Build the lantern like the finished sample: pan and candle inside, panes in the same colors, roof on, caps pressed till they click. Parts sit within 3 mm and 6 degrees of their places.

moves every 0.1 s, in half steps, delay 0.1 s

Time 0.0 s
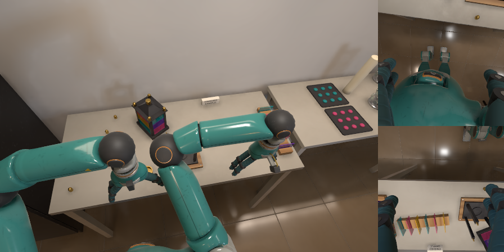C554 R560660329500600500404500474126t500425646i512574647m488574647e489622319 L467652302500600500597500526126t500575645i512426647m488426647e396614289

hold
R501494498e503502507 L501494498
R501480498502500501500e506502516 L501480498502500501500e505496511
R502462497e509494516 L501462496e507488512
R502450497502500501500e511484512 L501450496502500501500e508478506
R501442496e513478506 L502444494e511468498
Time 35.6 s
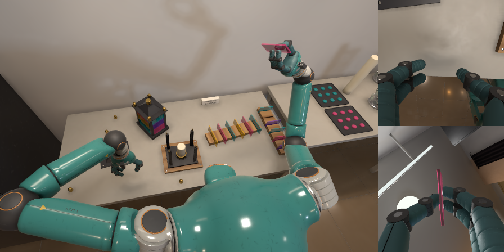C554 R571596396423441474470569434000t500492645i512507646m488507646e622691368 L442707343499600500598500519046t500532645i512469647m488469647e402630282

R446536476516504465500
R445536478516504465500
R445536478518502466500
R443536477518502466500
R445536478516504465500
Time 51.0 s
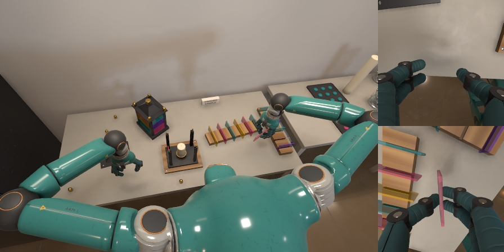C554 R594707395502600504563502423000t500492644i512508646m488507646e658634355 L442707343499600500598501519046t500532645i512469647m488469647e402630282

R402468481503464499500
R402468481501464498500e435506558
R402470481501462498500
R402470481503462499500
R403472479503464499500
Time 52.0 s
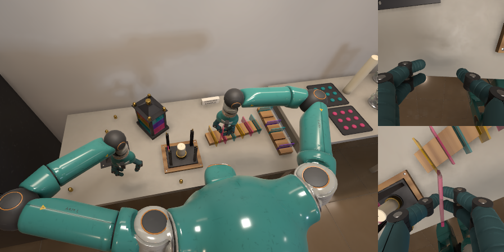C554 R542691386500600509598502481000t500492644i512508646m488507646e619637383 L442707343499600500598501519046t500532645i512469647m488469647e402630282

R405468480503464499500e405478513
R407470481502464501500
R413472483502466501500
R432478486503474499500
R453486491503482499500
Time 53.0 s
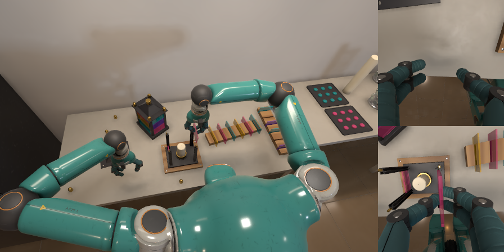C554 R512681380498599511598500519000t500492644i512508646m488507646e587632386 L443707343499600500598501519046t500532645i512469647m488469647e402630282

hold
R497512501501500491500
R496524499502500482500
R496528499503500485500
R497524501
R500520500
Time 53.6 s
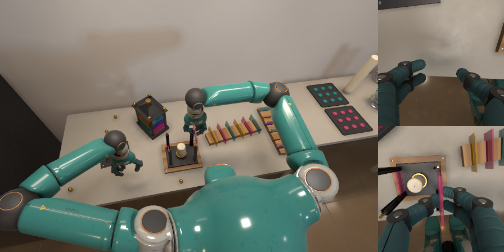C554 R512685380506599512598491519000t500492644i512508646m488507646e582632385 L442707343500600500598500519046t500532645i512469647m488469647e402630282

R503514499
R501510498
R501508498
R501506498496500499500
R500506500493500500500
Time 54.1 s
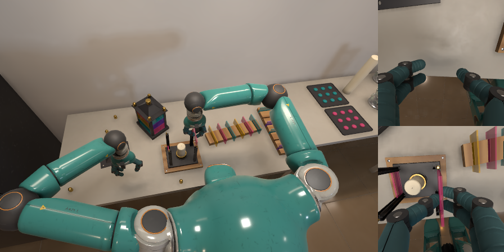C554 R512689380507599513598491519000t500492644i512508646m488507646e582634385 L442707343499600500598500519046t500532645i512469647m488469647e402630282

R499506502491500499500
R499508504489500498500
R499510504489500498500
R499512504492500497500t500526485i500477488m500477488
hold
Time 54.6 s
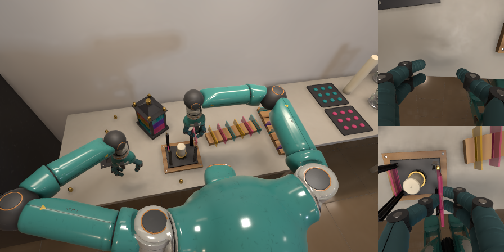C554 R512691380508600504598491519000t500492644i512508646m488507646e582637385 L442707343499600500598500519046t500532645i512469647m488469647e402630282

R499502502498500499500
hold
hold
R502512501500500507500
R503526499498500513500
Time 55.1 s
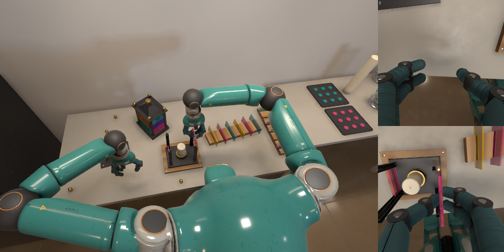C554 R512692381509600502598491520000t500492645i512507646m488507646e581637385 L442707343499600500598501519046t500532645i512469647m488469647e402630282

R504536501495500518500
R504540501496500521500
R504544501496500521500
R506546502496500521500
R505546503494500523500t500528483i500478488m500478488
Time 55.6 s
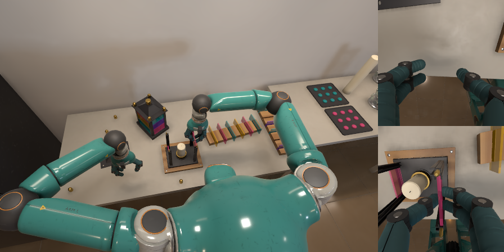C554 R512701381493600499598507520000t500491645i512507646m488507646e591646387 L442707343500600500598500519046t500532645i512469647m488469647e402630282

R506546502494500523500
R506548502497500522500
R506550502497502519500
R504554501496502514500i500479489m500480489
R503556502498500506500
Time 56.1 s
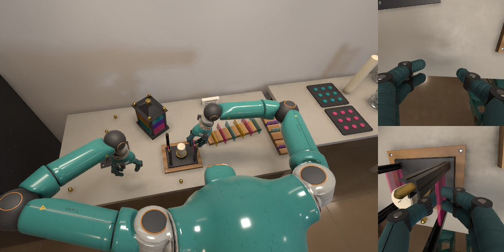C554 R513714381473596495594527519000t500490646i512506645m488506646e604657385 L442707343500600500598500519046t500532645i512469647m488469647e402630282

R503546502
R502530501
R502516501
hold
hold
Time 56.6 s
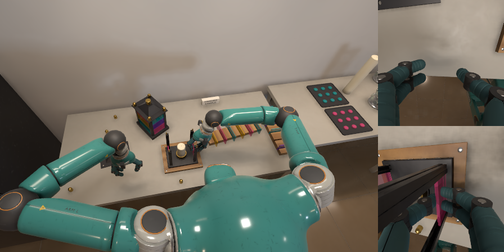C554 R513723381470595495593530519000t500490646i512506645m488506645e605663384 L442706343499600500598500519046t500532645i512469647m488469647e402630282

hold
Rt500523487i500485493m500485493
Rt500508496i500495498m500495498
R503506502t500499500i500501500m500501500
Rt500498500i500502500m500502500
Rt500498499i500504500m500504500
Rt500498499i500505500m500505500
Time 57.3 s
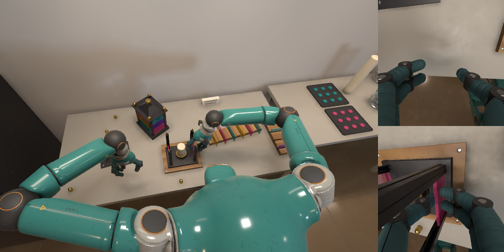C554 R513723381470595495593530519003t500486646i512507645m488507645e605663384 L442707343500600500598500519046t500532645i512469647m488469647e402630282

Rt500498499
hold
Rt500499500
hold
R500496500t500501500i500502501m500502501
R501476498
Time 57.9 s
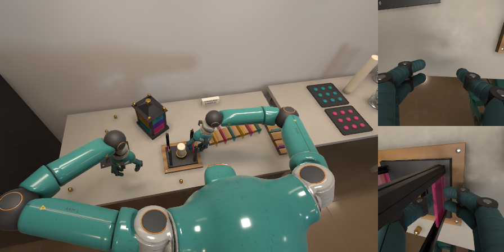C554 R513724381471595495594530519010t500484645i512511645m488511645e605663384 L442707343499600500598501519046t500532645i512469647m488469647e402630282

R504454501501500498500i500502501m500502501
R512430503501502491500
R526418508501506484500
R553440521501516484500i500501500m500501500
R579474533498528489500
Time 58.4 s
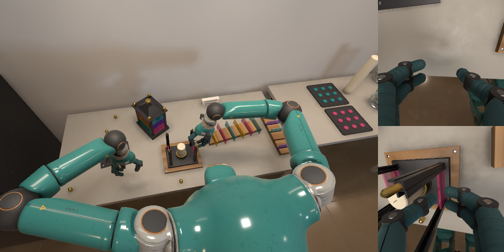C554 R517710382476597496596524517011t500485645i512513646m488513646e605654385 L442707343499600500598500519046t500532645i512469647m488469647e402630282

R594496539496534492500
R596504540496536495500
R593506540496538495500e580482474
R593506540496538495500
R593504540496536495500
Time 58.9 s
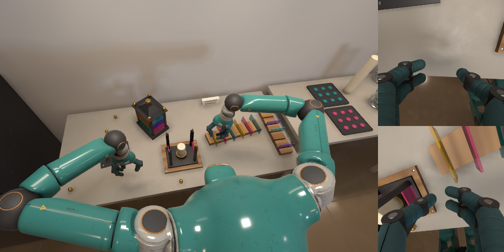C554 R540707392482598500598517487012t500485645i512514646m488514646e625649381 L443707343500600500598500519046t500532645i512469647m488469647e402630282

R593506540496536495500
R593504540499536494500
R593504540497536493500
R593504540496538495500
R593504540496538495500
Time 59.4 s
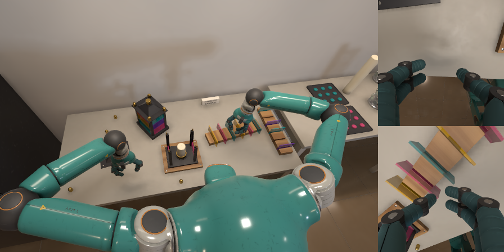C554 R566708402487599502588512454012t500485645i512514646m488514646e642645372 L442707343500600500598500519046t500532645i512469647m488469647e402630282

R593504540497536493500
R592504542497536493500
R593506540498536496500
R593506540498536496500
R593504540496536495500e518484481
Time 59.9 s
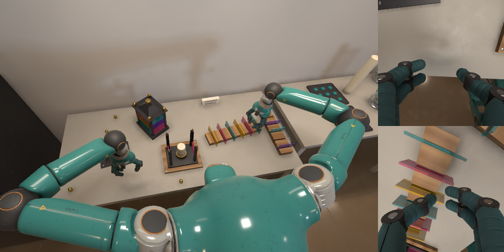C554 R591709413492600503568507427012t500485645i512514646m488514646e652642363 L442707343500600500598500519046t500532645i512469647m488469647e402630282

R593504540497536493500
R592504542499538494500
R592508539496538495500
R585508538496534495500
R573514532499532494500
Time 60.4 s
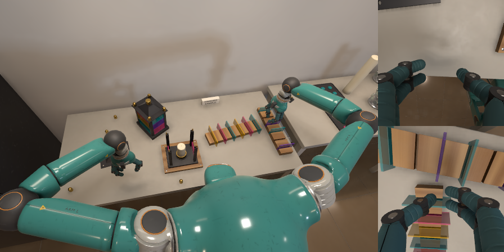C554 R616711424497600501539502408012t500485645i512514646m488514646e656640359 L442707343500600500598500519046t500532645i512469647m488469647e402630282

R544524520499526494500
R521528509499518497500
R505520503
hold
hold
